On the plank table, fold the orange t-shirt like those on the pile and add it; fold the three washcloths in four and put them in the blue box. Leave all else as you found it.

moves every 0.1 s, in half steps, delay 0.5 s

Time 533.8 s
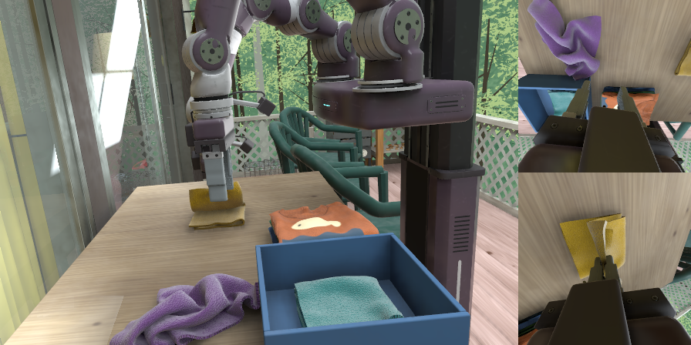C515 R470578486497593538493462592008e500466491 L482553411500600500510500600052e512435425

R502518492
hold
hold
R501500502
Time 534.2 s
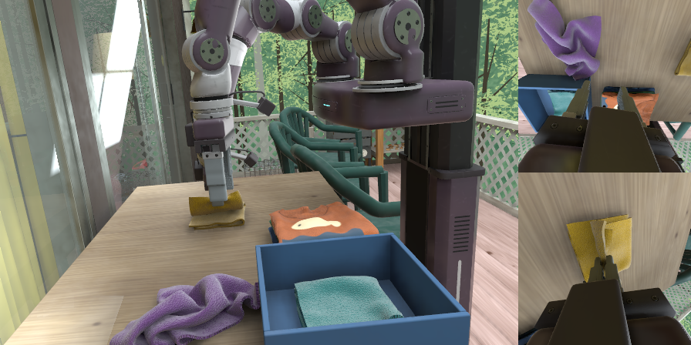C515 R470583484492590543494456590008e501472487 L482553411500600500510500600052e512435425

hold
R501504497
R502508492498500501500
R503510489
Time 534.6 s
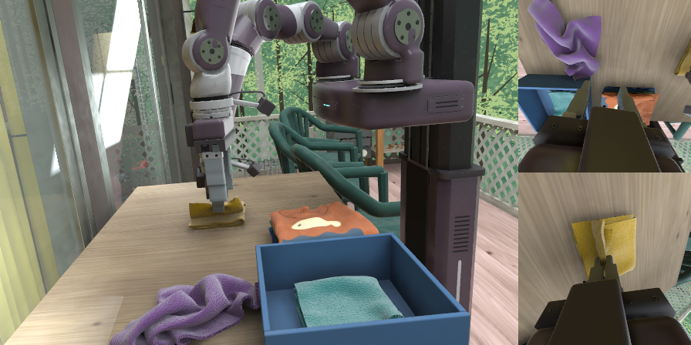C515 R470585482490588546494454588008e503477484 L482553411500600500510500600052e512435425

R503508489498500501500
R503508489
R503508489496500500510
R503506493493500500500
R503502498492500498504
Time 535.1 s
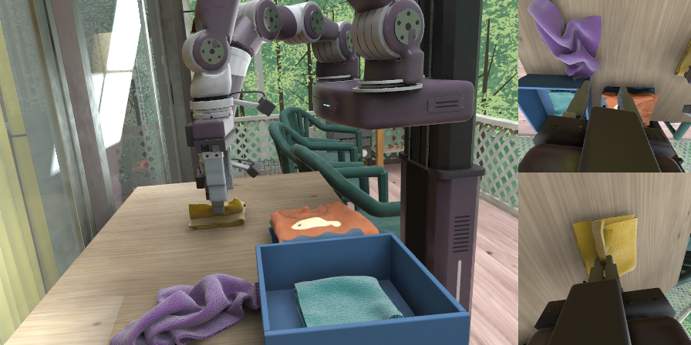C515 R470586481490589545494454589008e503478484 L482553411500600500510500600052e512435425

R503500501492500498500
R503500501492500498511
R503500501491500496500
R503500498489500497500
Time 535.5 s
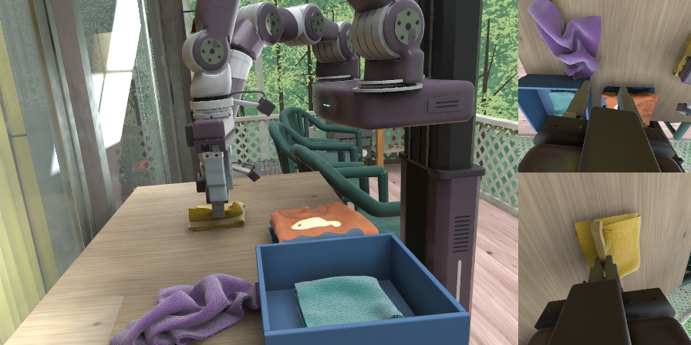C515 R470588478489589544494456589017e503480483 L482553411500600500510500600052e512435425

R505504490483500496500
R507506481480502494500
R507506477477500493500
R507506477478500495500
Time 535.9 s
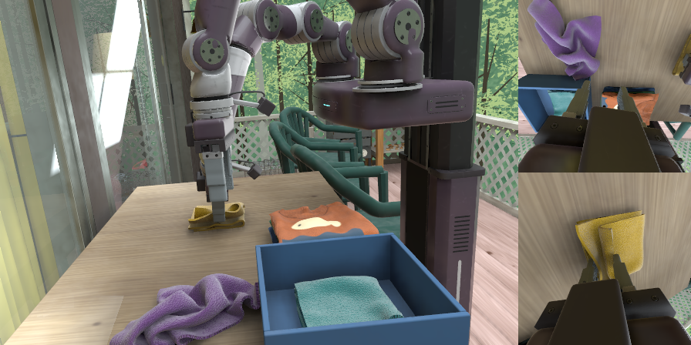C515 R471588478490592538494461592032e503477484 L482553411500600500510500600052e512435425

R506506480483500496500
R505504481488500496500
R503502482489500497500
R503502482489500497500
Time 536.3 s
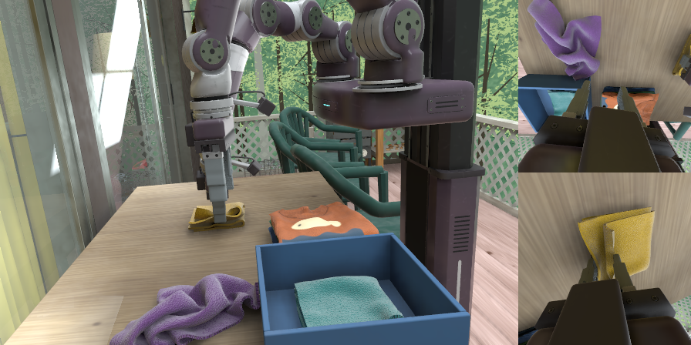C515 R472588475494596527493472596032e501474486 L482553411500600500510500600052e512435425

R503504482491500496500
R501502483492500498500
R503492489493500500500
R504482495
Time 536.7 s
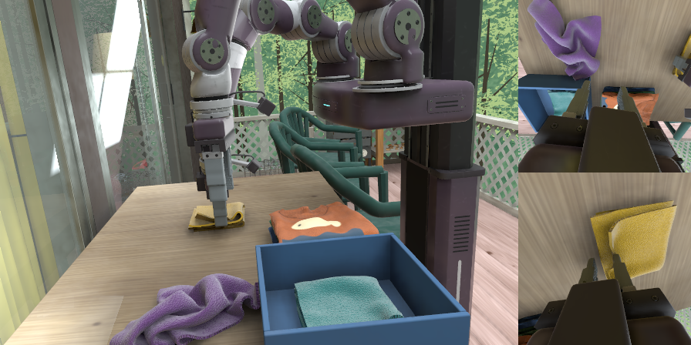C515 R473589470497599515492485598032e501473488 L482553411500600500510500600052e512435425

R503476498497500499500
R503474501497500499500
R500462512494500499500
R499452522494500499500
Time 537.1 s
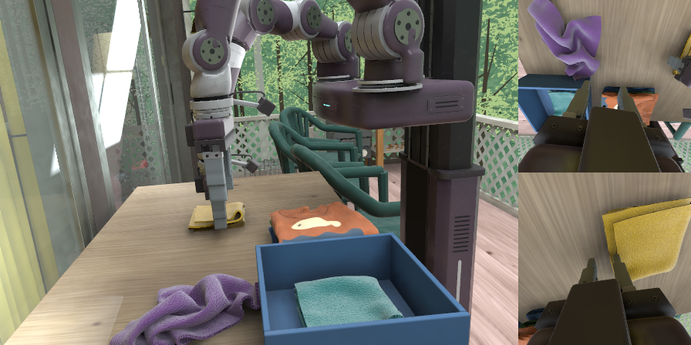C515 R473589466499600508492491599032e500473488 L482553411500600500510500600052e512435425

R500446526494500499500
R500448526494500499500
R502468518
R502490508499500498500
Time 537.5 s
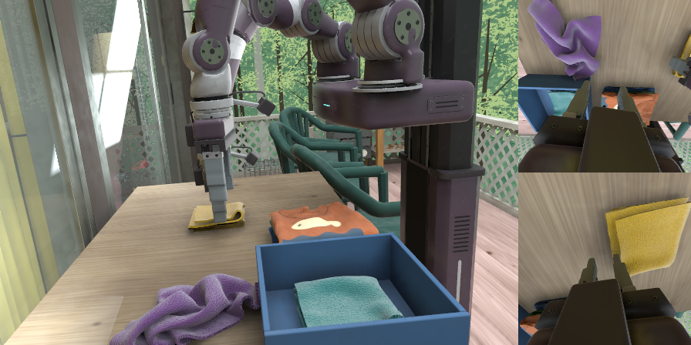C515 R473584465499600506492494599032e501469489 L482553411500600500510500600052e512435425

hold
hold
R502490534500494500500 L497504530498496501500
R504478568500486500500 L492508559496494500500
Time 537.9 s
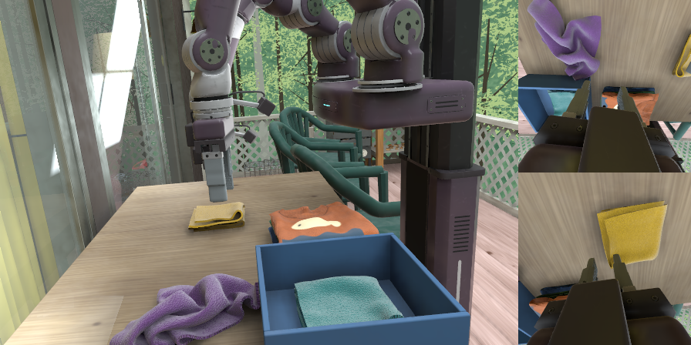C515 R472573470499600501491499600032e501457495 L482553411500600500510500600052e512435425

R505472584500484500500 L487508571496494500500
R505472584500484500500 L489510570497494499500
R505472581500482500500 L490512567497494499500
R504474580502482499503 L490510567498494501500
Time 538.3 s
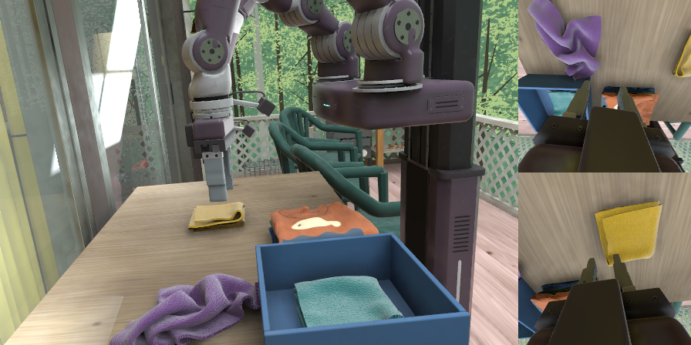C515 R473572471500600500491500600032e501456496 L482553411500600500510500600052e512435425

R504474582502484499500 L488510568498494501500
R505474581500484500500 L488510568498494501500
R507482576500482500500 L489512570496496500500
R510488569502482499500 L490514572496498500500
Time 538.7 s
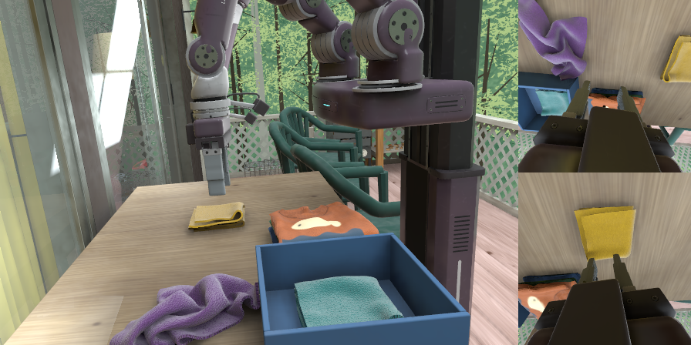C515 R473566487499600500480500598032e501447505 L479554425500600497505503600052e509435434

R510492566502482499500 L490516572496498500500
R510492566502482499500 L490516572496498500500
R510492566502482499500 L490516572496498500500
R509492565500482500500e496484540 L490516572496500500500e498512527
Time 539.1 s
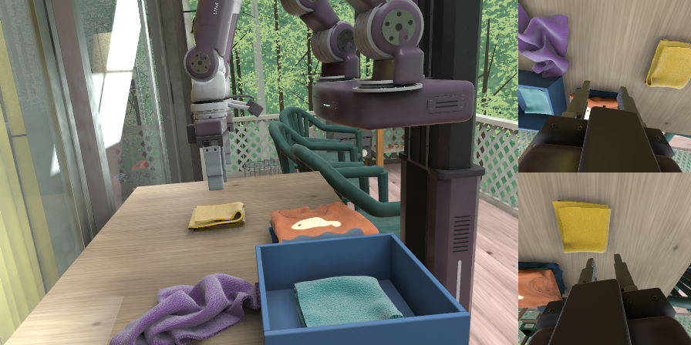C515 R474560504500600499468501595035e501439517 L476557440500600494500506600052e506437445

R511494564501480502500e496490521 L490514572496500500500e495520553
R510494566503480501500e506488543 L490514575496498500500
R509492567500482500500e509490546 L490516572496498500500
R511492564500482500500e511490545 L490518572496498500500
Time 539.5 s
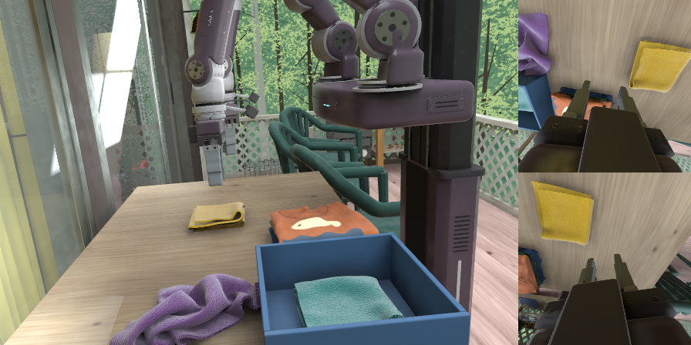C515 R476557519500600499455501589035e502436527 L474559455501599490498510599052e504440457

R511492552502484499500e509490534 L490528567497500499500
R513494544502484499500e509492530 L491542562498502501500
R514494541503484501500e510490527 L491548562497504502500
R512494539501484502500e510490527 L491548562497504502500
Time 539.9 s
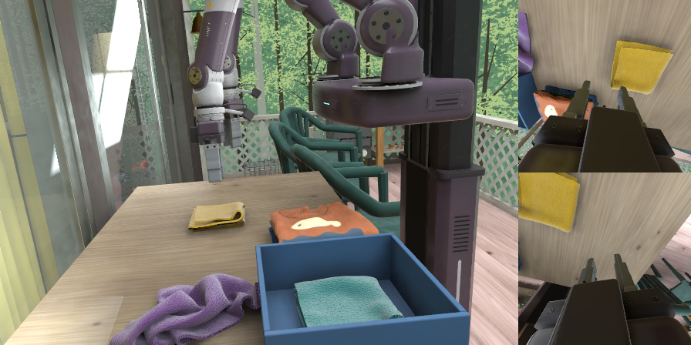C515 R477556533500600500443500582035e502433536 L472562471501599486497514599052e503445469

R514494538500484500500e510492524 L491546562497502502500
R513494537502486499500e509496523 L492544556497502502500
R509496523e506498513 L496528535
R504500507500498500500e500498504
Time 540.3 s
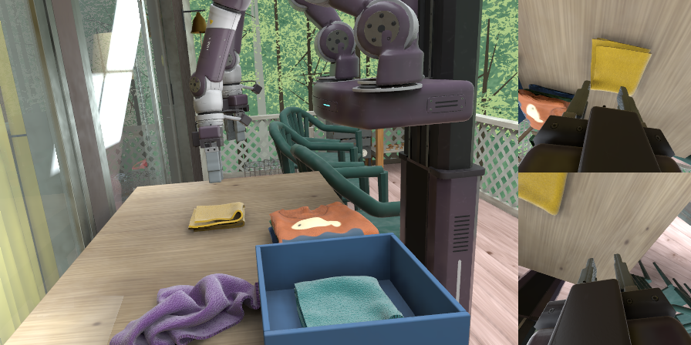C515 R480554545500600499433501574035e504431544 L469568486501598482497518598052e502454480

hold
hold
hold
R502500499
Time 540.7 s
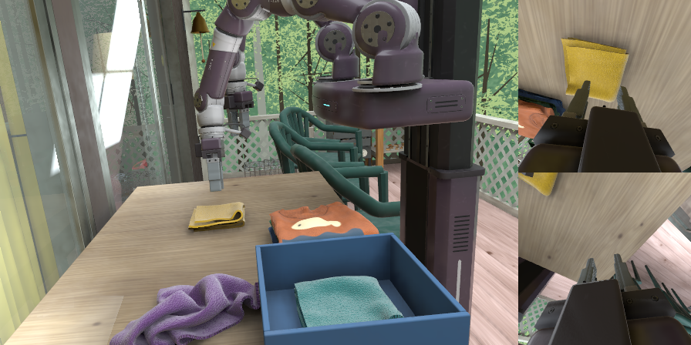C515 R482552554500600500425500566035e506429550 L468578500500598479499521598052e501466490

R501500497
hold
hold
hold
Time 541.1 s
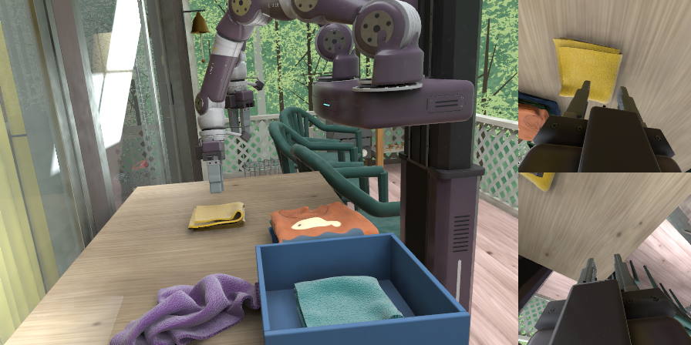C515 R483552554500600500424500565035e506429551 L467579501500598479499521598052e501467491

L502512499499500498500
L501522497499498498500
L501526494
L501526497498498501500
L502524499
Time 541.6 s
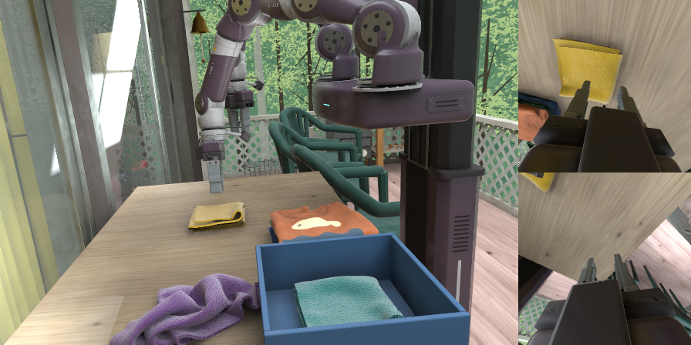C515 R483552554500600500424500565035e506429551 L467579501500598479499521598052e501467491

L502518499
L502516499
L502516499
L502516499
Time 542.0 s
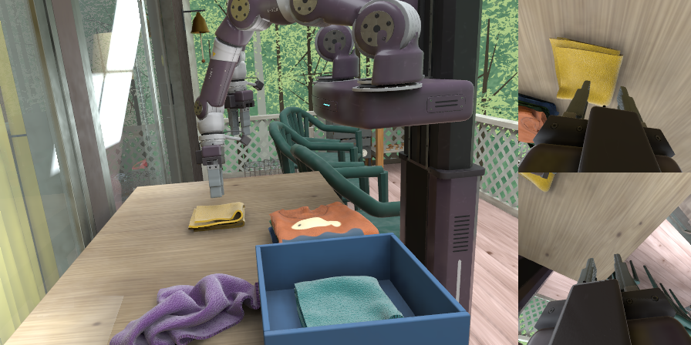C515 R483552554500600500424500565035e506429551 L467583501501598478498522598052e500471491

L502514499
L500508500
L502504499
L502502499
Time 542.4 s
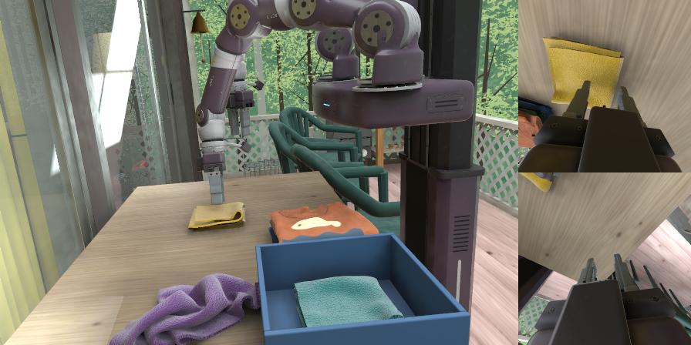C515 R483552554500600500424500565035e506429551 L467587501501597477498523597052e500475492

hold
hold
L502502499
L502504499
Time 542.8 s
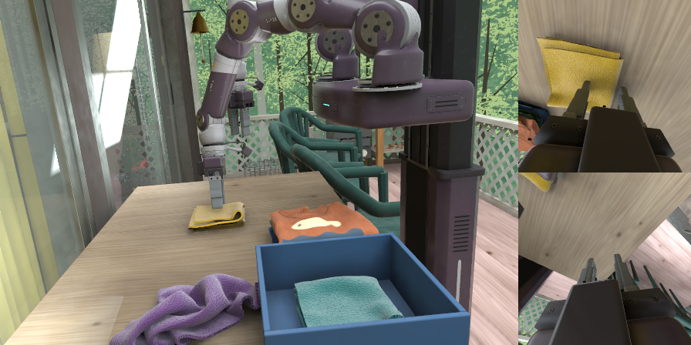C515 R483552554500600500424500565035e506429551 L467590501501597477498523597052e500477492

L502506499
L502506499
L502506499
L502506499
L502506499
L502506499500500500494
hold
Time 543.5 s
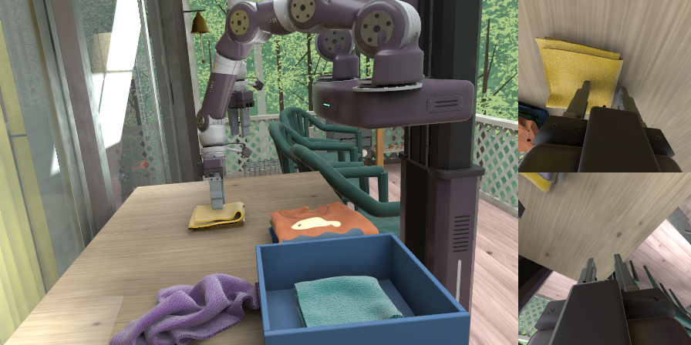C515 R483552554500600500424500565035e506429551 L467590501501597478498522597052e499478492

L502502496500500500491
L501502494
L501504494500498500491
L501504494
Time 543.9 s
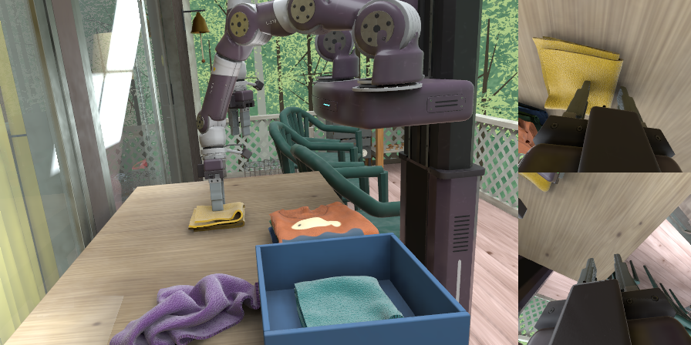C515 R483552554500600500424500565035e506429551 L467591501501597478498522597052e499478492

L501506494502500499494
L502506492
L502504492500500500492
L502506492
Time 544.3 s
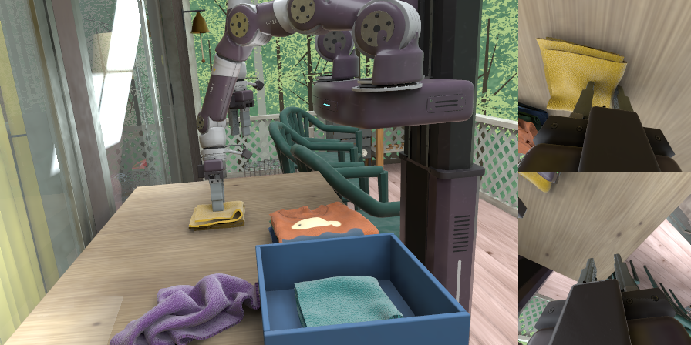C515 R483552554500600500424500565035e506429551 L467591500501597477498523597039e499479492

L503506493500500500490
L502506492500500500490
L502508492
L502506492
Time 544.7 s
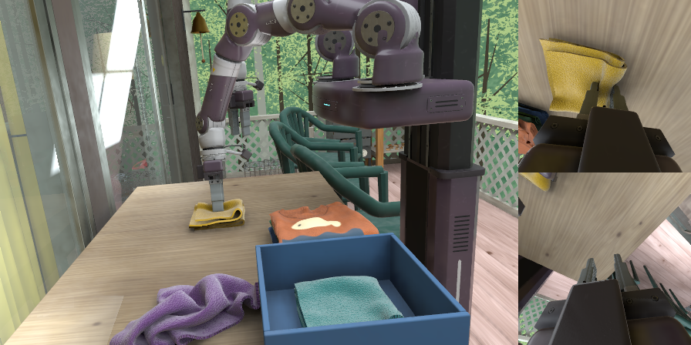C515 R483552554500600500424500565035e506429551 L467591499501597478497522597025e499478491

L502506492502500499493
R501500497 L503508489
L504508491500500500494
L503506493500500500494
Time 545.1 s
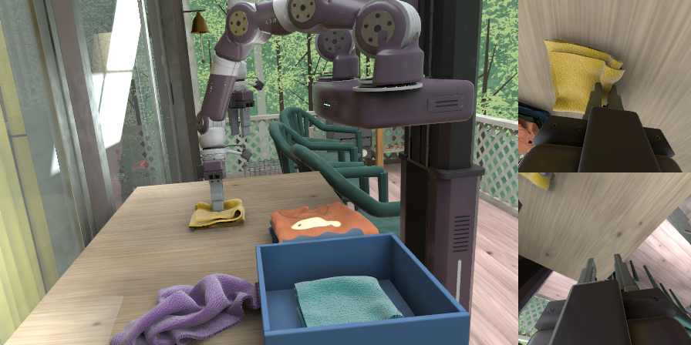C515 R483552554500600500424500565035e506429551 L467591498501597477497523597014e499478491

L501506494500500500494
hold
L502506496
hold
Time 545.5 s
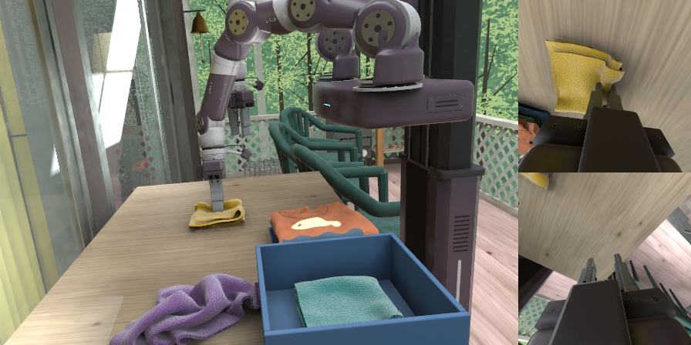C515 R483552554500600500424500565035e506429551 L467591497501598478497522597013e498477490

hold
L501494497
L502486496
L502484496
L502480499
L502472496
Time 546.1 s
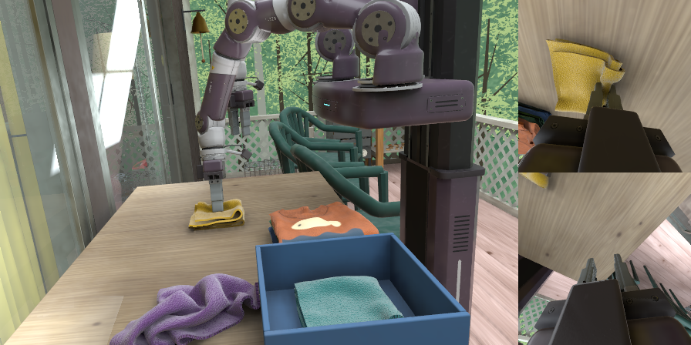C515 R483552554500600500424500565035e506429550 L467591497501598478497522597012e498477490

L504468491502500499500
L504466488503500498500
L504468488
L504466491502500499500
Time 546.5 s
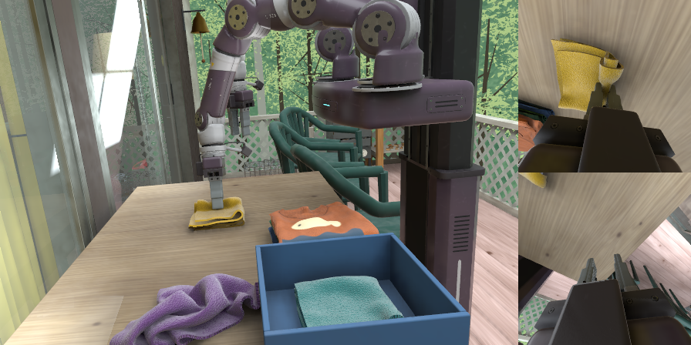C515 R483552554500600500424500565035e506429550 L467588497501598478497522597012e499474489

L504466491502500499500
L505464485502500499500
L507462481504498500500
L507462481504496500500
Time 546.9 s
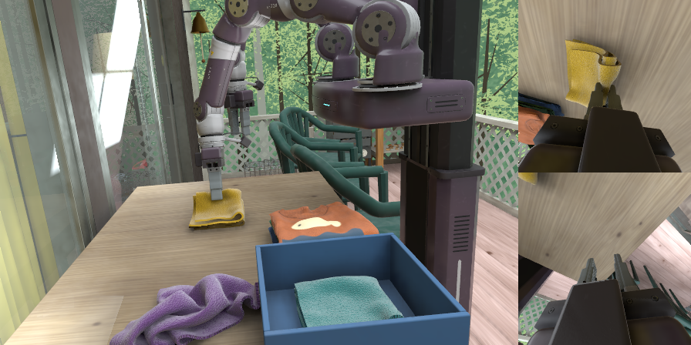C515 R483552554500600500424500565035e506429550 L468581495501598479497521598011e500468487

L506462480503496501500
L505462481503496501500
L507460481
L507462481502496499500
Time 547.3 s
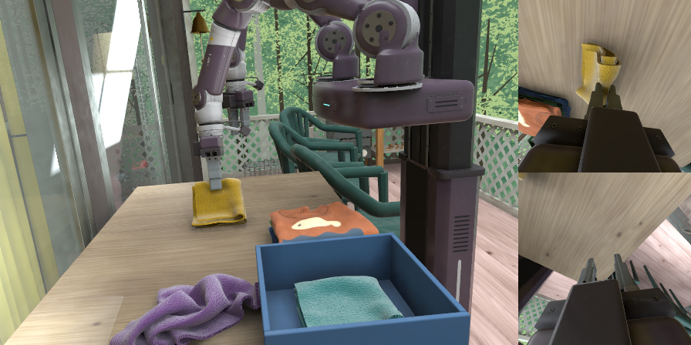C515 R483552554500600500424500565035e506429550 L468574493502598481497519598011e501460485

L506462480503496501500
L510464475503492501500
L516466469504488502500
L520468467506486501500
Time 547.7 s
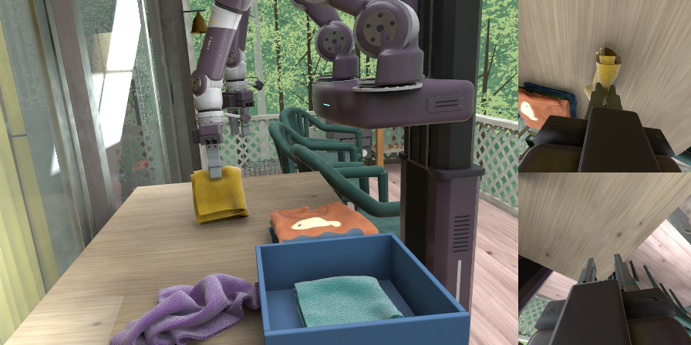C515 R483552554500600500424500565035e506429550 L469565489501599484494516599011e503451480

L520468467504486500500
L520466467503486501500
L518466468504486502500
L518468468504486502500
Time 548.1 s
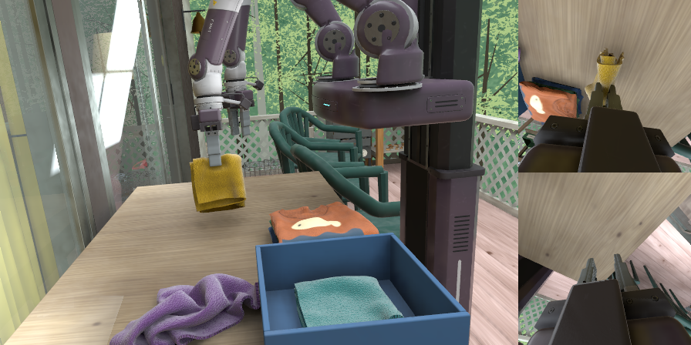C515 R483552554500600500424500565035e506429550 L471556484501599486491514599011e507443475

L516470469503486501500
L511482479
hold
L500502500500500500500
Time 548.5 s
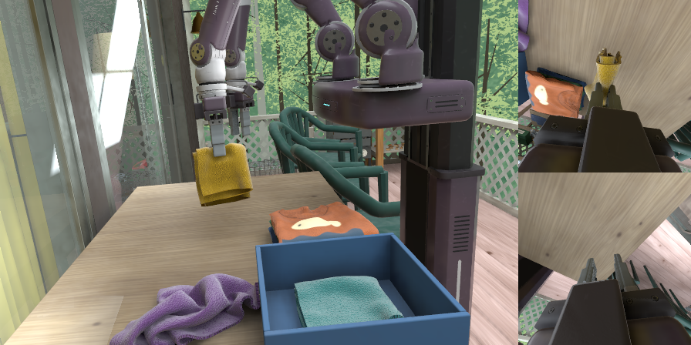C515 R483552554500600500424500565035e506429550 L475549477501599490480510598011e511435468

hold
L502500499
hold
hold
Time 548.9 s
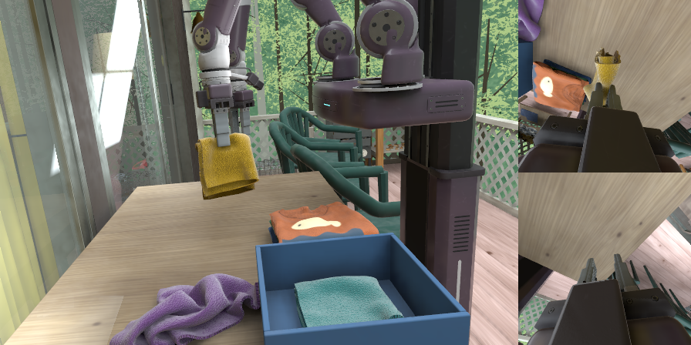C515 R483552554500600500424500565035e506429550 L478542471501600493472507596011e516430463

hold
hold
hold
hold
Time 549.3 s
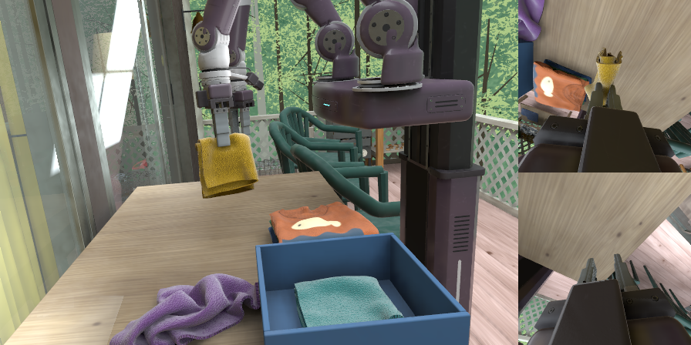C515 R483552554500600500424500565035e506429550 L478542471501600492472507596011e516430463

hold
hold
hold
hold
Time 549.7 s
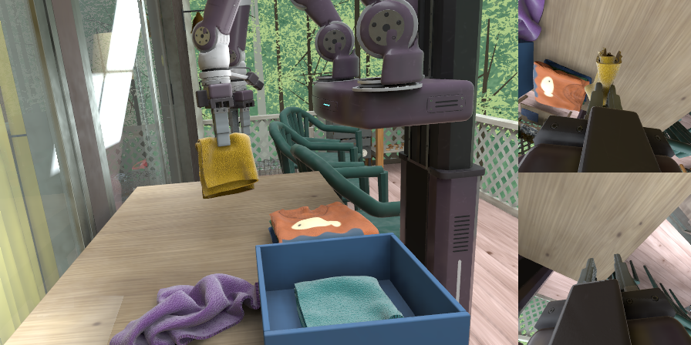C515 R483552554500600500424500565035e506429550 L478542471501600492472507596011e516430463

hold
hold
hold
L510498482501484502500
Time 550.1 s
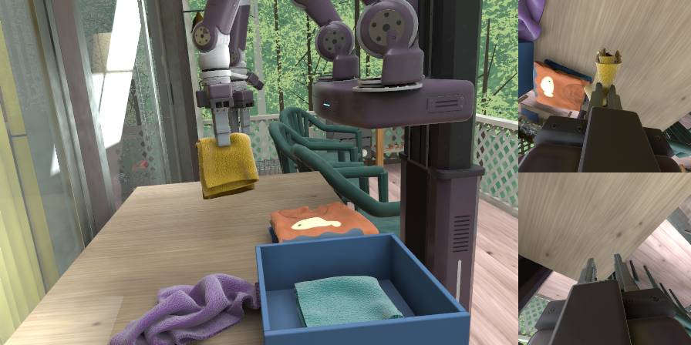C515 R483552554500600500424500565035e506429550 L478542471501600492472507596011e516430463

L517496463501470502500
L522494456501466502500
L524494455501466502500
L522496456501466502500
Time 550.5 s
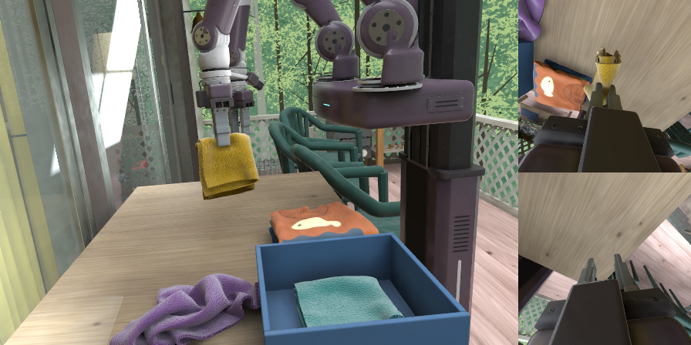C515 R483552554500600500424500565035e506429550 L478542471501600492472507596011e516430463

L523496458500466500500
L521494459498468501500
L520494457499468503500
L522494456501466502500
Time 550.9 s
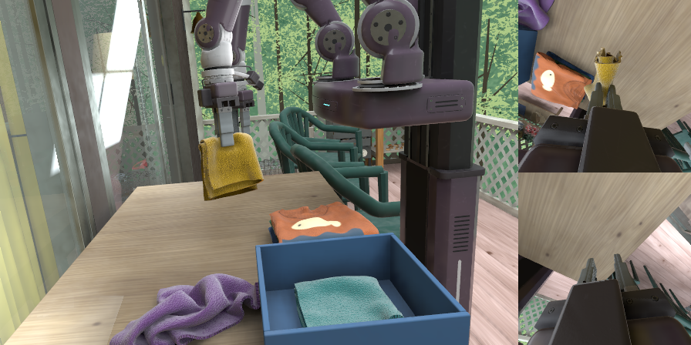C515 R483552554500600500424500565035e506429550 L480541465501600494456506590011e518427459

L522496456500466500500
L520496457498466501500
L520496457499466503500
L520494457501466502500
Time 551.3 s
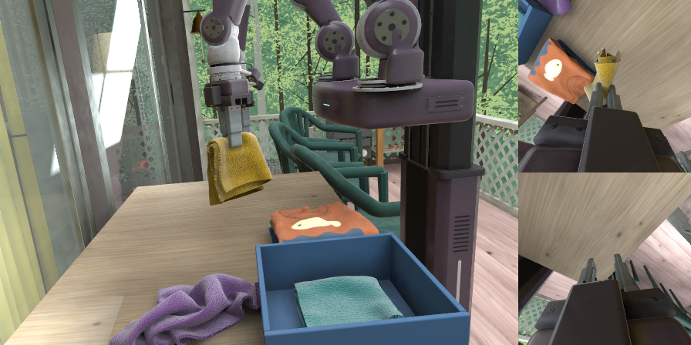C515 R483552554500600500424500565035e506429551 L485540455501600495435505576011e521425453

L523494458500466500500
L520494457498466501500
L520496457499466503500
L520498457501466502500
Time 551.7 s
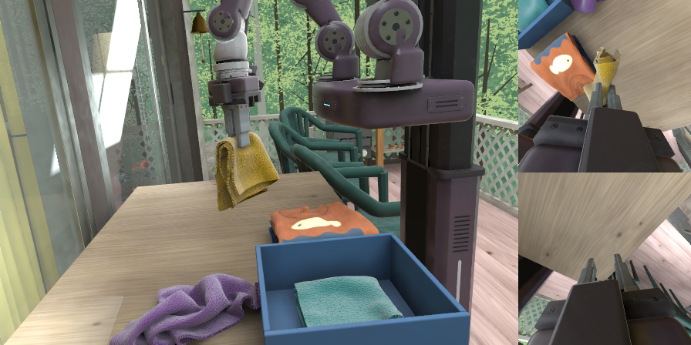C515 R483552554500600500424500565035e506429551 L489539445501600496418503557011e525423448

L520500457500466500500
L521502459499466498500
L520502460500466500500
L520502460500466500500
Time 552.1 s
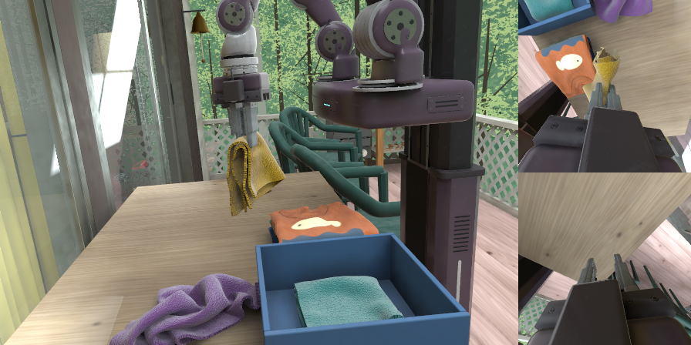C515 R483552554500600500424500565035e506429551 L493537436501600497406501534011e529421443

L521500459500466500500
L520500460499468498500
L520502460497468499500
L519502458498466501500
